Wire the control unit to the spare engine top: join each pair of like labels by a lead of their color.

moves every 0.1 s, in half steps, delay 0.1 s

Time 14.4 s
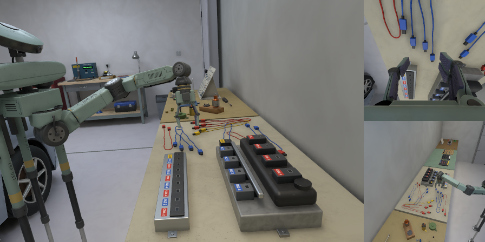C516 R501579513504596473599500514060e413539554

R500524500
R500516500
hold
hold
hold
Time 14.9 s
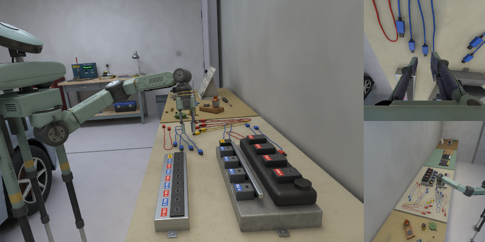C516 R501584513504596473599500514031e413540555

R500524498500498500497
R500550496500496500500
R500564496500494500500
R500562496
R500552498
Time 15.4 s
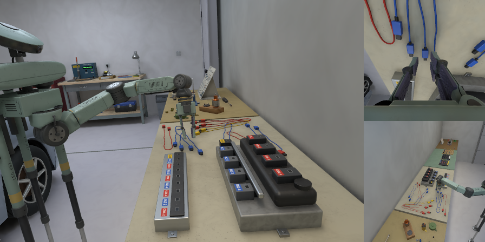C516 R501594512505596473599500517028e413545557

R500540500500498500500
R500528500
R500514500
R500506500
hold
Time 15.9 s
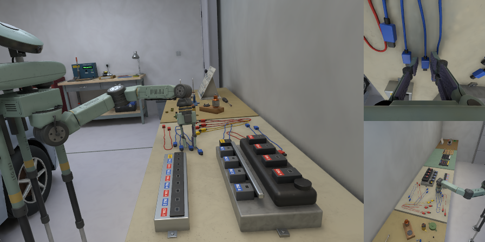C516 R501602512505596473598500518028e413547558

hold
R500500500500500500472
hold
hold
hold
hold
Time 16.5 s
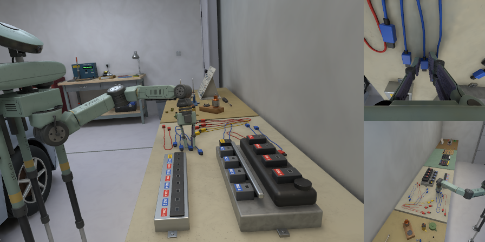C516 R501602512505596473598500518018e413547558

hold
hold
R500496500
R500488500502502500500
R500478498504506500500
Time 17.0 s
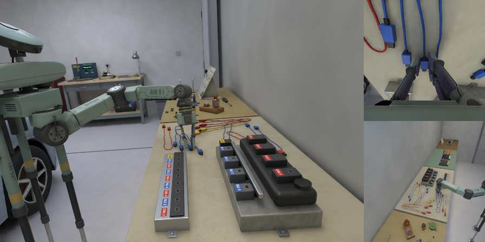C516 R501601512505596473598500518018e413547558

R500470496510510500500
R500464494516518501500
R500462490522526503500
R498462486526528503500
R499466484528528501500
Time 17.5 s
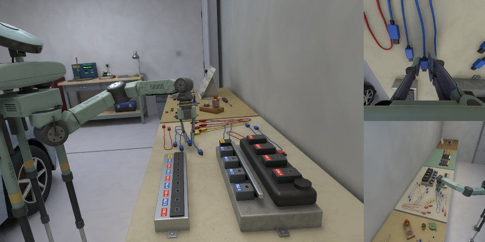C516 R501593510501599485600500503018e417540550

R497466478528530497500
R495468476526530497500
R493470472526530495500e513488476
R493474470526530495500e511496480
R493478468524530493500e507486478
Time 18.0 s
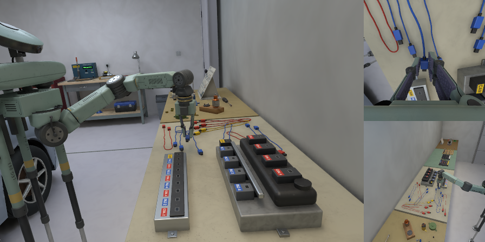C516 R500584503504599511596499474018e421534543

R491478466524530493500e503478476
R489480466524528491500e507492484
R491482464524530489500e506496488
R491486464522528489500e500490490
R489486464522530487500e500492492
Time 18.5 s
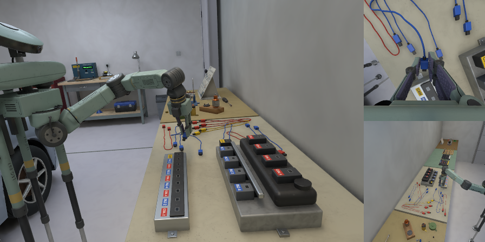C516 R497579494518594530586500449018e422530538

R487486462521530485500e504502496
R487488462519530485500e500498498
R489492464519528485500e500496496
R489492464519528483500e504508500
R489494464519530481500e504510502
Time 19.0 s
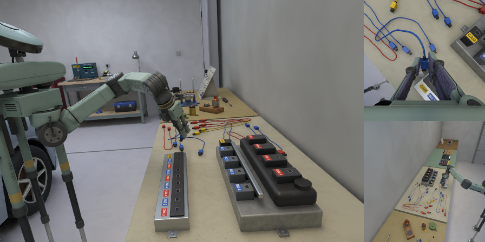C516 R494576484540583538569500428018e422530537

R487494464517530481500e498502504
R487494464515530480500e502510506
R487494466515528480500e504516508
R487496466513530478500e500510510
R487496466511530476500e494500510
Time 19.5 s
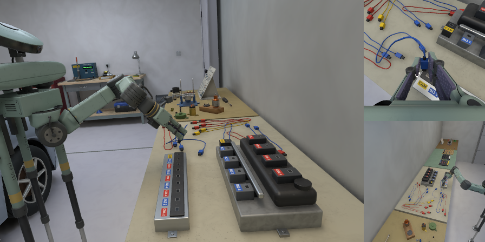C516 R491575475564568535548500412018e422533539

R487498464511530476500e502520514
R489500466511528476500e506528514
R489502468509528476500e499518516
R487502468507530474500
R485506467505530474500
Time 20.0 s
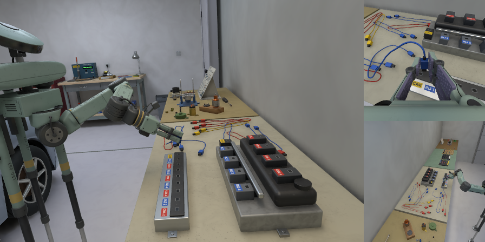C516 R488574466585549520523500403018e422536543

R487512470503530474500
R489518478503528476500
R490522488503524480500
R494518496500516486500
R496514498500510492500
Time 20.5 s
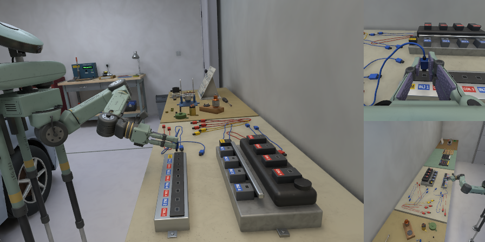C516 R485579461595531501501500400018e419540548

hold
hold
hold
hold
hold
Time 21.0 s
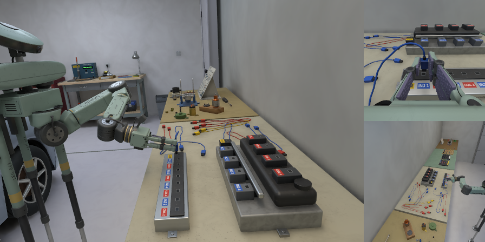C516 R485580461596530499499500400018e419541549

hold
R504510502498498498500
R508520504498496496500
R506524504
R502520502
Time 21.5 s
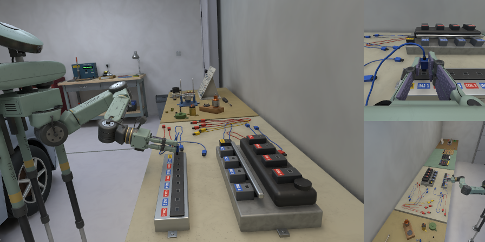C516 R486583461596528501501499400018e420543549

R500516500
R500516500e504502494
R502518500
R502518500
R502524502502498504500
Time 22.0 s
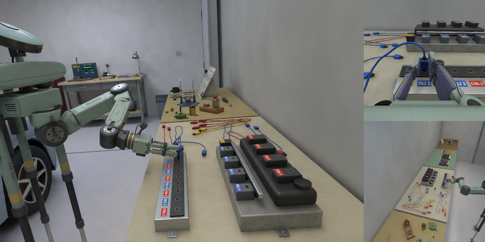C516 R486587461596528501501499400018e422545548

R506532504502498506500
R506536506502498508500
R508542506502500510500
R508538506502498510500
R508536506
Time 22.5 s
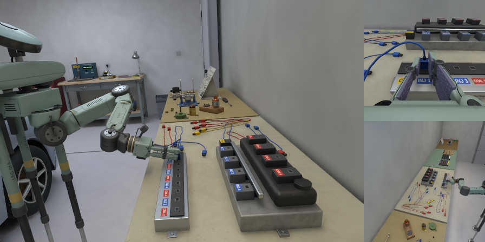C516 R486589462596528501501499400018e423547548

R506524504502500508500
R504512502502500506500e496492500
R502504502502500502500
R500498500
R500496500502500500500
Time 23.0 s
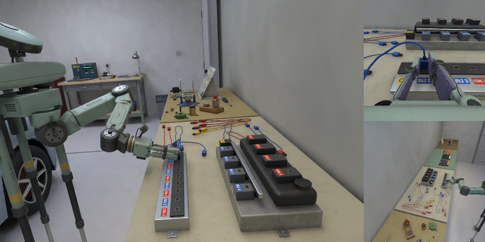C516 R486589461596528501501499400018e422546548

hold
hold
R500500500500500500500
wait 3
R500500500500500500513
R500498500
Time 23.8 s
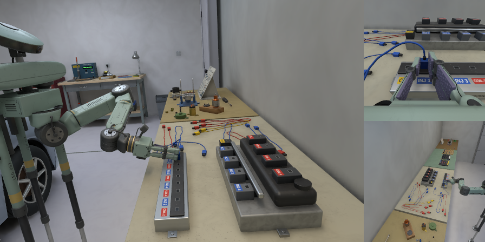C516 R486589461596528501501500400019e422546548

hold
hold
R498500502
R492498502
R484494499
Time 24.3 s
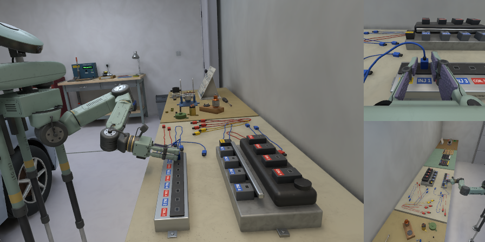C516 R485589462596528501501500400031e422546548

R470482497500498506500
R458470499499494516500
R456454501499492526500
R462442499499490534500
R472432497499486540500e493458484
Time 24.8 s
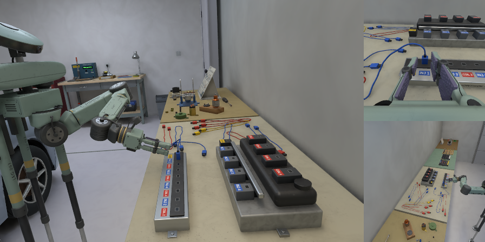C516 R475578461588547506507499400031e420540548

R482428497497486540500e495458476
R488424498495484538500e501466476
R496424500495484538500e505470470
R508430506495482536500
R520434515493482534500
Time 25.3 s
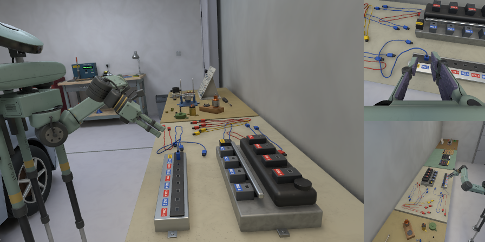C516 R474560462568572514520500402031e420531541

R533446527491480534500
R547464536491478534500
R557482542489476532500
R561496544489476530500
R561506546487476528500
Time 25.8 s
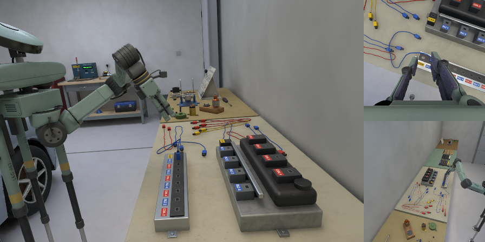C516 R485552471540590517539500408031e423530535

R560512546487474528500
R559516544485472526500
R559520544485472524500
R557526542485472520500
R555532544485470520500
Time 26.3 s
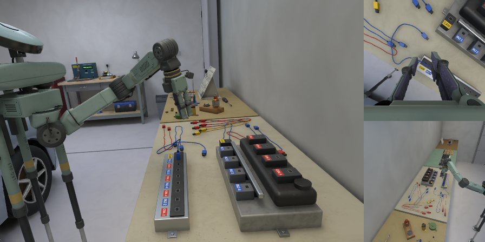C516 R501556482514598511560500420031e429534528

R551536540483468517500
R549542538483468517500
R545550536483468515500
R539554531484468513500
R533560527484466509500
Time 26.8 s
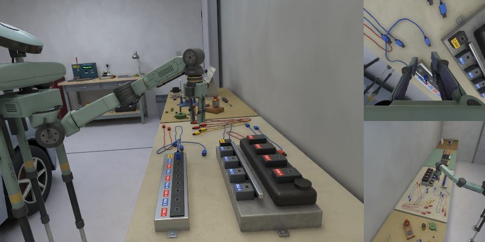C516 R513568492496600496580501441031e435541519

R527564523484464509500
R519566517484464507500
R514568512482464507500
R508564510484466505500
R502558506486470504500
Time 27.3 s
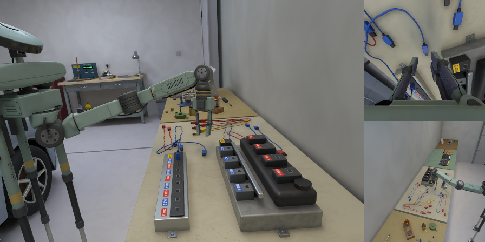C516 R517585496492597479595501469031e437552523

R500542502490478502500
R500526500494486502500
R500512498
hold
hold
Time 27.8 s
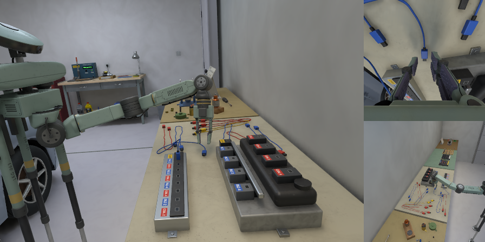C516 R517592496494596473598501480031e436557529

hold
R500522502498498498500
R500542502498496498500
R500548502
R500538500
R500526500
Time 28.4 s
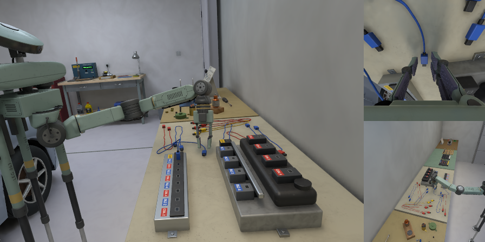C516 R517599496495596473598500482031e435562533

R500516502
hold
hold
R500502500500500500469
hold
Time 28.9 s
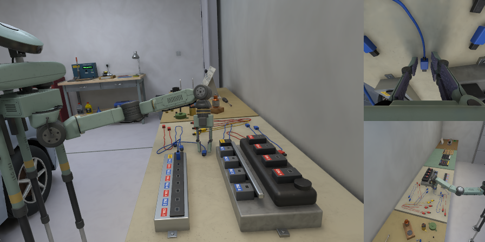C516 R517602496496596472598499482030e434563534

hold
hold
hold
hold
hold
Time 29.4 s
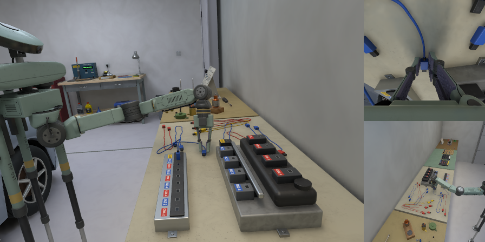C516 R517602496496596472598499482018e434563534

hold
hold
R500496498
R500490498
R500476498504504500500
R498466496510512498500
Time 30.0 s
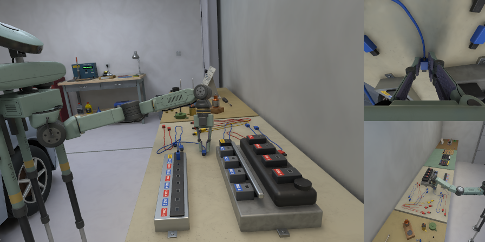C516 R517600496495596473598500481018e435562533

R498460490516522495500
R499460484520528495500
R499458478522532493500
R497460474524532491500
R497464474522532489500
